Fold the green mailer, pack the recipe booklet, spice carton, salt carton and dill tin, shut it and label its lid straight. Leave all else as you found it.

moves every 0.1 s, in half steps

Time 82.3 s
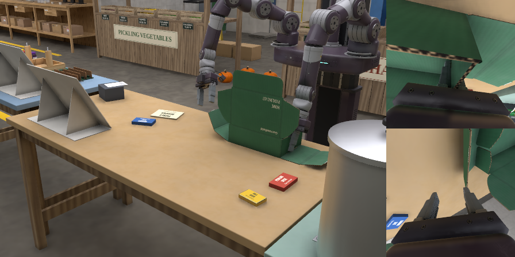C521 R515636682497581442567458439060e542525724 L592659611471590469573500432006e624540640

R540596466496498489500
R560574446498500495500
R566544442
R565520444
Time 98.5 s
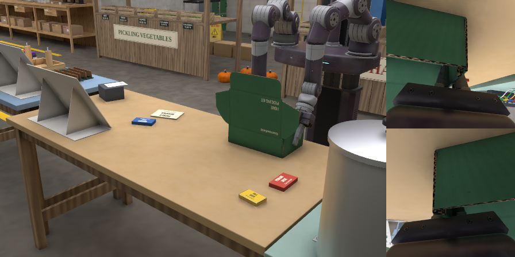C521 R549656653463583458575501434013e574539682 L595653613462582457575500434014e624537643

hold
R499510502497500505540 L498510504499500497509
R499504502497500505540 L498516504
R500502500496500505540 L498522504
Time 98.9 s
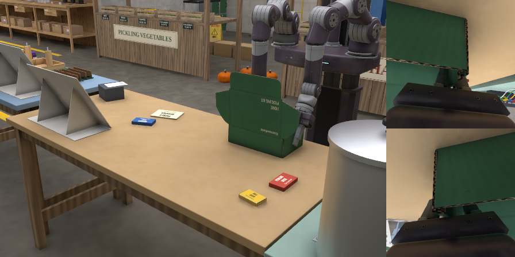C521 R549655653462583458576502435058e574539682 L595654613463582456575499434016e624538643

R500504500496502505517 L501522503499502497509
L502522501
L502524501
R501506503 L502526501
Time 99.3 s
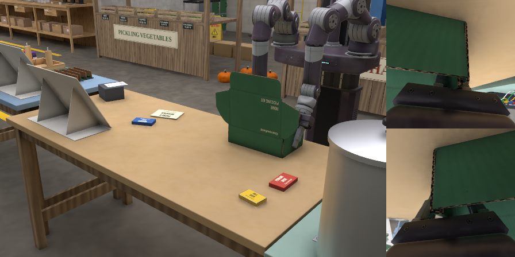C521 R549655653461582458575502434065e575539682 L595655613464583457575499434017e623539643

L500528500
L500530500
R498500499500500500500 L498498499500500500509
hold
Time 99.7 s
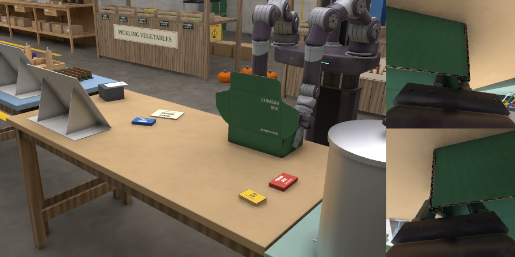C521 R549655653462583459575502434065e575539682 L595655613465584459575499434017e623539643

L497498497
hold
R500500500 L502502501497500501509
R505496498 L502504501497500503506
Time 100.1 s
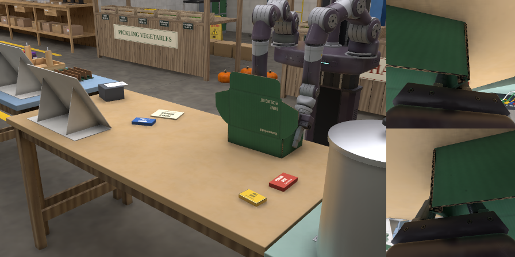C521 R549655653461582458575502434065e575539682 L595655613465584458575499434015e623538643

R518482495 L503506499494500504500
R524462496495500497500 L504508500493502506506
R525440503487500485500
R523432508491498476500
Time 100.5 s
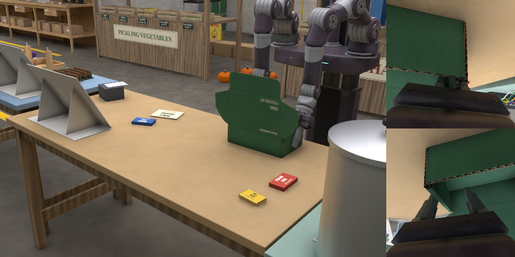C521 R554646653467582454575493434065e577531683 L595655612463583457575499434013e623539643

R515434507509498476500 L504508502495500502500
R508442502525498479500 L504512502
R505448498531496481500 L504516502
R504454500533496480500 L504522500
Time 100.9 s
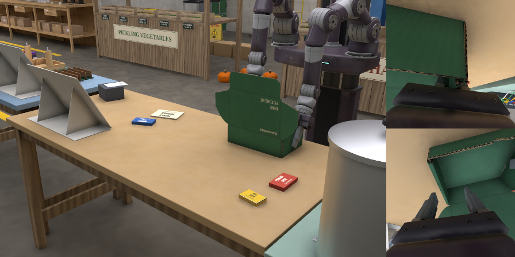C521 R556635654479591465575492434065e578516689 L595655612463582457575499434013e623539643

R504458502533498480500 L504528500
R502464501530498483500 L504530502
R501480498
R499510497491500505500 L501500498500500500500
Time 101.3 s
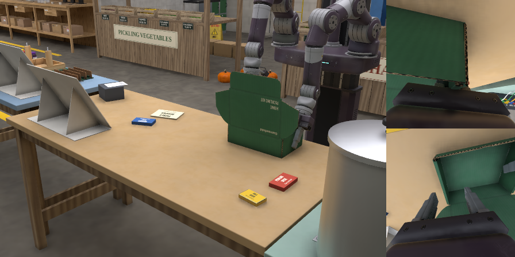C521 R556628654489598482575496434065e579510691 L595656613464583458575499434014e623540642

R498516499489502506500
hold
hold
hold
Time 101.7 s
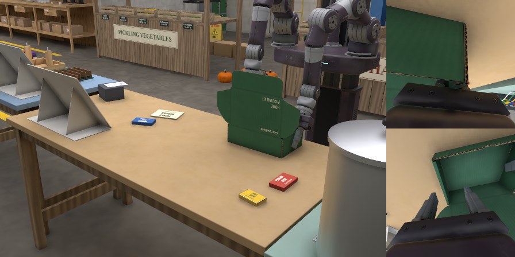C521 R556630654487597479575495434065e579511691 L594656612464583458575499434014e623539642

R502490501506500496500 L502506501497500501509
R502482501512498492500 L502510501
R502486501511498496500 L504514502495500502500
L503518503
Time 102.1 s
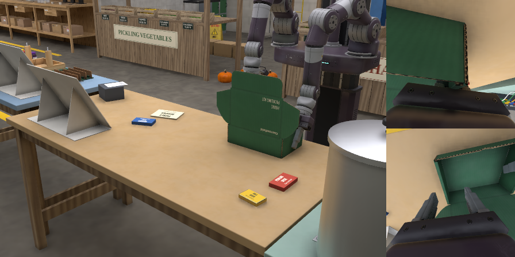C521 R557627654490598485575497434065e579510691 L594656612464583458575499434014e623539642

L505524504492500503500
L505528504492500503509
hold
L498500499500500500500
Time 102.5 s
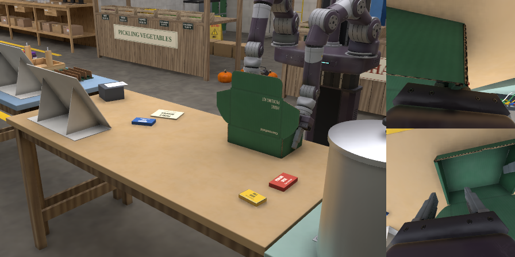C521 R557628654490598485575497434065e579510691 L595656612465584459575499434014e623540642

hold
hold
L503502503497500503500
hold
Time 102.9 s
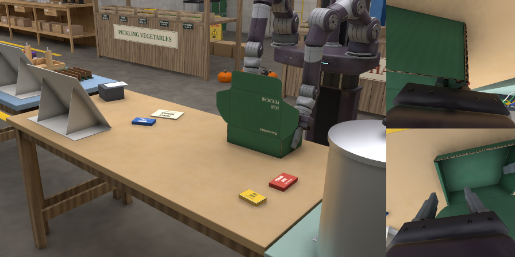C521 R556628654490598485575497434065e579510691 L594656612464584459575499434014e623539642

L504502502497500501540
L502502501497500501540
L502502501497500501540
L501502503497500501516
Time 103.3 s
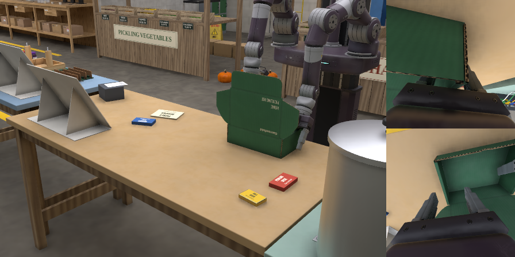C521 R556628654490598485575497434065e580510691 L594656612465584458575499434066e623539642

hold
hold
L503500503
L500492513497500503500
L497480525494500504500
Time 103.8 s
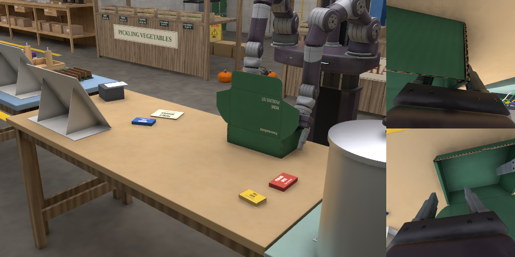C521 R556628654490598485575497434065e580510691 L594655613464583458575499434066e623539643

L498462528499500511500
L505450527510500516500
L509444519516500512500
L509444515520500505500
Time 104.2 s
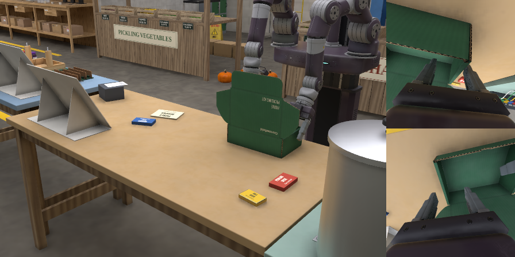C521 R556628654490598485575497434065e580510691 L594646618458582462575508434066e626530645

L502444510521502492500
L497446505520504481500
L498452504519504473500
L501458503520502472500
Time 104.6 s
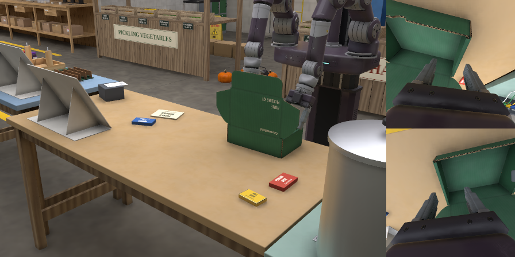C521 R556628654490598485575497434065e580510691 L595635620467591475575509434066e630516646

Re500502500 L497466501518502475500e485462489
L497476501513500482500
L501486507510500487500
L502488510509502489500
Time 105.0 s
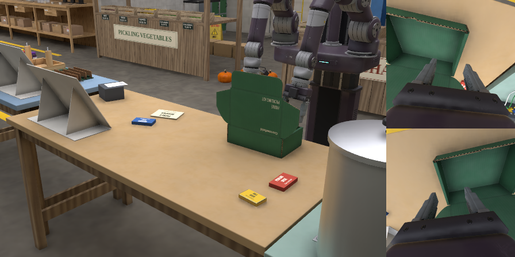C521 R556628654490598485575497434065e580510691 L594630620479597486575506434066e628510644

L505484504505502489500
L505488498502500492500
hold
hold
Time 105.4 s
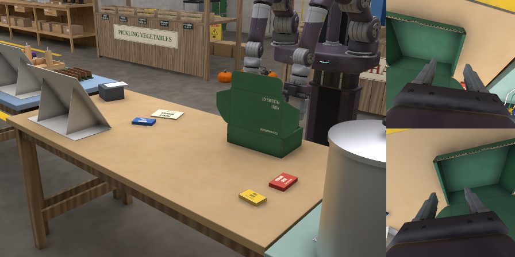C521 R556628654490598485575497434065e580510691 L595628620485598488575504434066e628509645

hold
hold
hold
L503498503
R503498503
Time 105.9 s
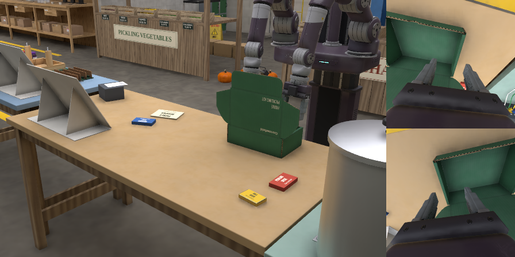C521 R556628654490598485575497434065e580510691 L595628620485598488575504434066e628509645

L503498503
hold
hold
hold
R502498501500500500460 L501498503500500500460
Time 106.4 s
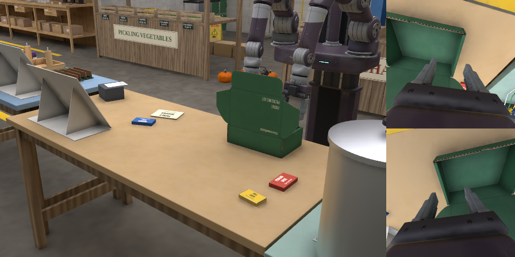C521 R557628654490598485575497434065e580510691 L595628621485598488575504434066e628509645

R502498501500500500460 L501498503500500500460
R502498501500500500460 L502498501500500500460
R501498503500500500475 L502498501500500500467
hold
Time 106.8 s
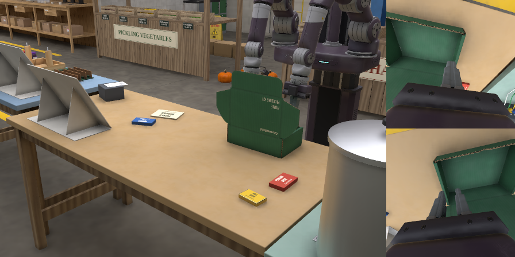C521 R557628654490598485575497434023e580510691 L595628621485598488575504434000e628508645

hold
hold
hold
R489512499 L498512490501500498500
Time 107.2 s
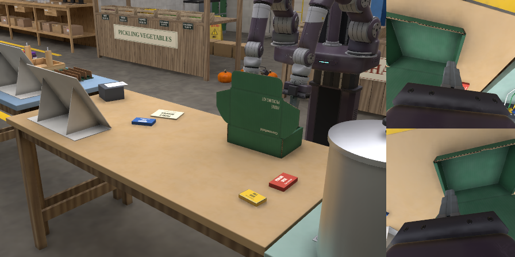C521 R556628654490598485575497434000e580510691 L595628620485598488575504434000e628508645

R467536496505500498500 L493534468504500495500
R459552494506500496500 L491548458504498495500
R469554495503500497500 L494552471504498495500
R485542500 L498540486
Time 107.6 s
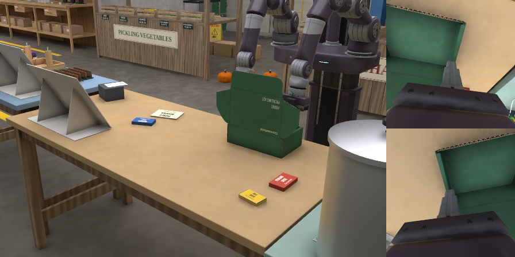C521 R549639653493599489575498434000e574520688 L593639613489599492576503435000e625518639

R497526503 L502524496
R503516503 L504516502
R503516503 L501514503
R503520503 L501518503
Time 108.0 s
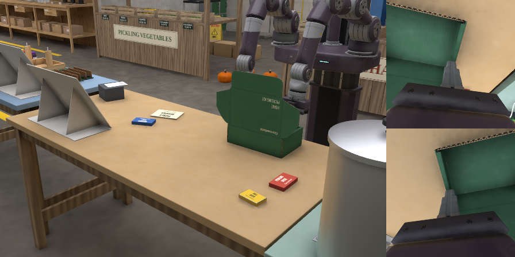C521 R549641653491599487575498434000e573523687 L593641613488599491576503435000e624522637

R503520503503498499500
hold
hold
R503524503 L504524502
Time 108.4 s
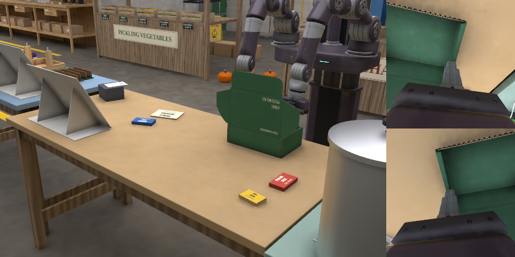C521 R549641652492599488576498435000e572524687 L593641613489599491576503435000e624522637

R503530503 L504530502
hold
R497502497500500500500 L497502497500500500510
L497502497500500500505
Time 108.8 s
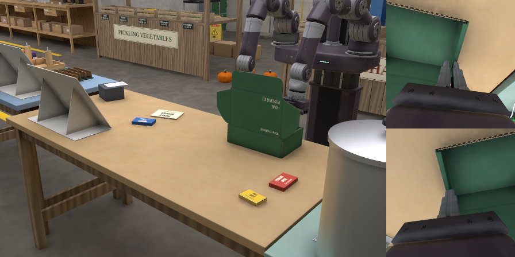C521 R549641652492599488576498435000e573524687 L593641613488599491576503435008e624522637

L500506496500500500500
R504504502500500500500 L501504503
hold
hold
L501506503
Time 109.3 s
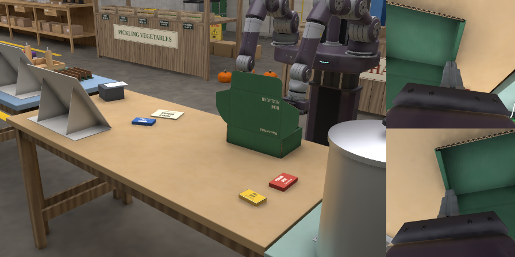C521 R548641652492599488576499435000e573524687 L593641612489599491576503435000e624522637

R503508503 L502508505
R505510504 L502510505
R505512504 L504512506
R505514504501500498500 L504514506
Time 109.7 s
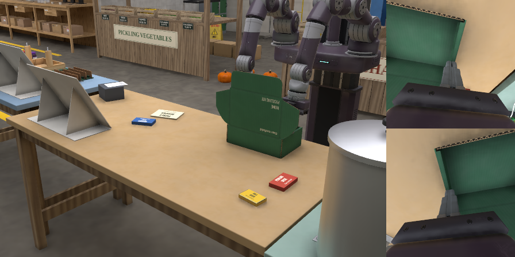C521 R548641652491599488576499435000e573524687 L593641612488599491576503435000e624522637

R506516507 L506516507
R506520507 L506518507
R507522508 L506520507501500498500
R507524508 L507522508
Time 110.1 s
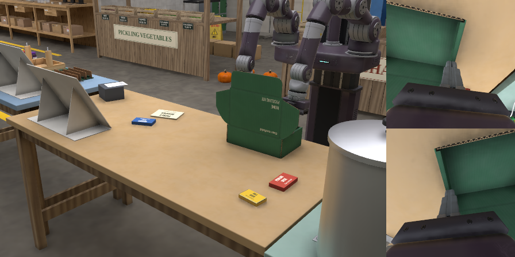C521 R548641652491599487576498435000e572524687 L593641612488599490576503435000e624522637

R507526508 L507526508
R507528508 L507528508
R498500499500500500500 L498500499500500500500
hold
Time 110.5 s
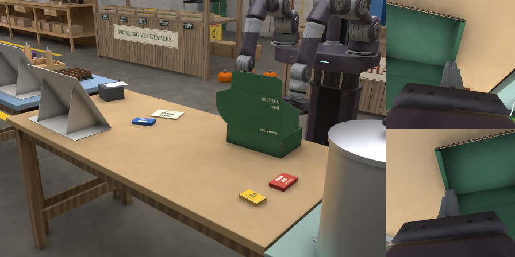C521 R548641652491599488576499435000e573524687 L593641612488599490576502434000e624522637

L496502498
hold
hold
R505502503501500498500 L503502503503500499500
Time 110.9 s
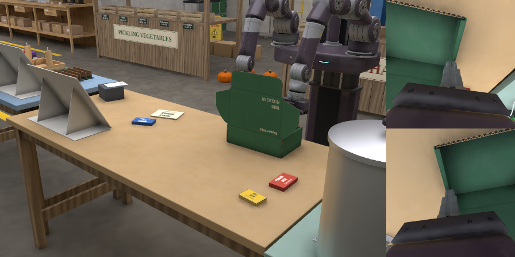C521 R548641651491599487576498435000e573524687 L592641612488599490575502434000e624522637

hold
R505504503 L503504503503500499500
R505504504 L505504504
R505506504
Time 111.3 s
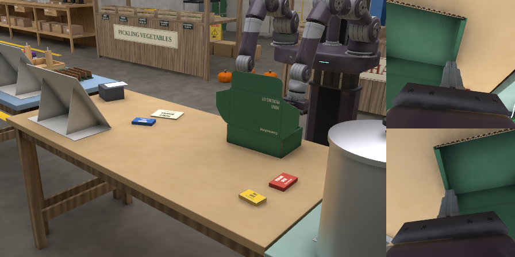C521 R548641651491599487576498435000e573524687 L592641612489599492576503435000e624522637

L505506504
hold
R505508504
L505508504
R504510506
R504510506503500499500
L506510505
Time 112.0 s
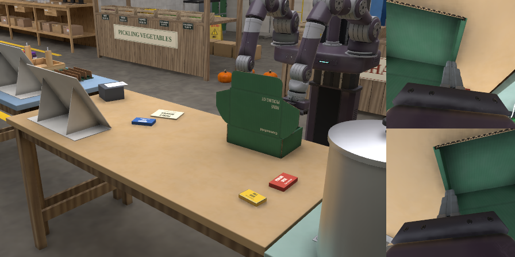C521 R548641651491599487576498435000e572524687 L592641612488599491576503435000e624522637

R506512507
hold
R506514507 L506512505
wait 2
R507516508 L506514505
L508514506
R507518510 L508516506
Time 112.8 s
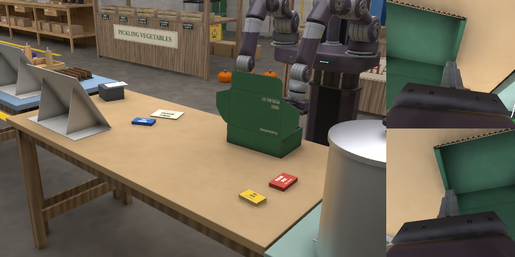C521 R548641651491599487576499435000e573524687 L592641612488599491576503435000e624522637

R507520510
R507522510 L509520509501500498500
R508524510 L509522509
R507526510 L510524507
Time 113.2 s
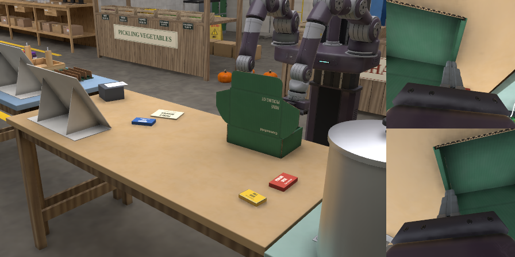C521 R548641651491599487576498435000e572524687 L592641612487599490576503435000e624522637

R507528510 L510526507
R507530510 L509528509
R507532510 L509530509
R507534510 L510532507
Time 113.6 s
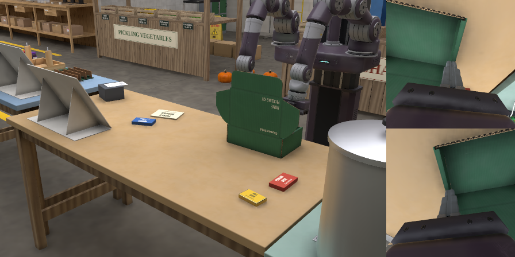C521 R548641651491599487576499435000e572525687 L592641612487599490576503435000e624523637

hold
R495500496500500500500 L496502498500500500500
hold
hold
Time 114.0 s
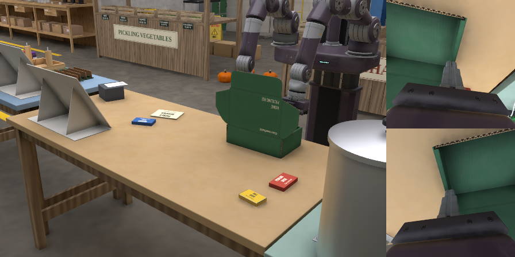C521 R547641651491599487576499435000e573524687 L592641611487599490575503434000e624522637

hold
hold
R499478517500510500540 L507474510
R493458534501522498540 L515448520500502500500
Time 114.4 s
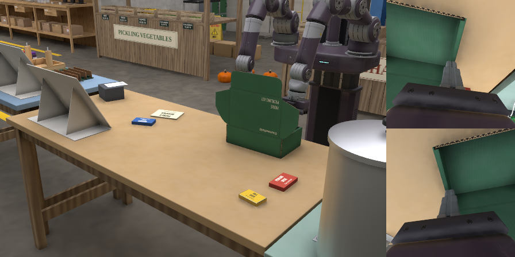C521 R547640652491599488574499433005e573523688 L592639612488599490575503435000e625520638

R480456563503538499540 L531446547499504502500
R471474592503550499514 L551466576500506500500
R465494609503554499500 L558490589500506500500
R462508617503550499500 L557508592502506501500
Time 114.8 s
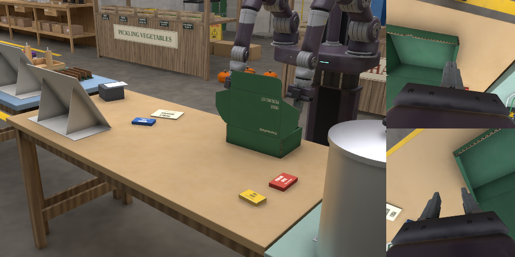C521 R541634669488599492548499412050e568515696 L601632626486599490573503432000e628510645

R460518616504548502500 L557514592500504500500
R462524615503546503500 L555512585498504499500e480496533
R464526616503542503500e482512534 L537506554e486500520
R462528615503540503500
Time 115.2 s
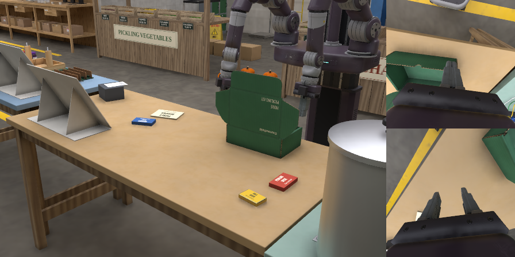C521 R533639694486599498517500401050e560516708 L611634642486598489571503430000e626508652

R461530614501542503500
R461530614502542505500 L501500498
R462528615501540507500
R464526616501540507500e503540579 Le496502498
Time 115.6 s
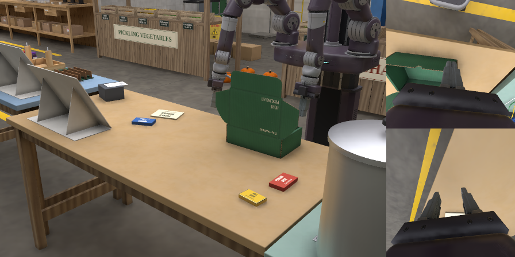C521 R525646718484599502487500401050e555523725 L612634642486599490571503430000e626509652

R464524616501544507500
R466520608501542507500
R477510569502528505500
R493502525
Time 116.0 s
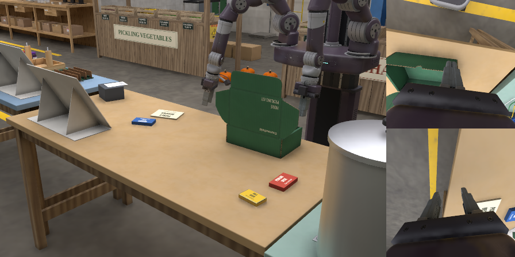C521 R518651739481598507460499408050e555530738 L611634642486599490571503430000e626508651

hold
hold
hold
hold
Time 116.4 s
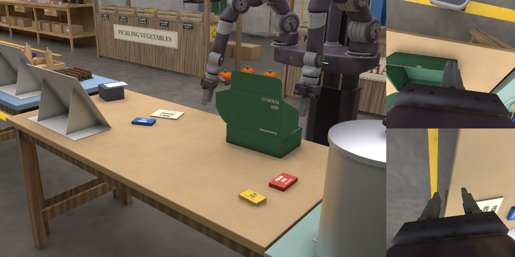C521 R518651739481598508460500409050e555530738 L612634642486599490571503430000e626509651

B503498500
R502498501 B511492501
B522483503
B533475505
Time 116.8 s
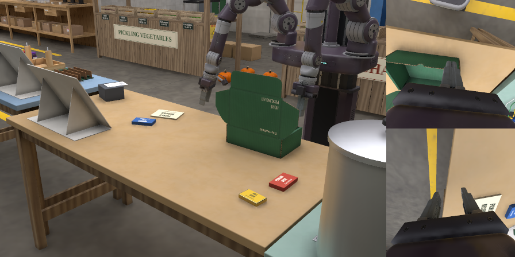C521 R513650738480598508460499408050e549530737 L607634641485598490571503430000e620509650

B541469506
B546465506
B549464506
B547465506
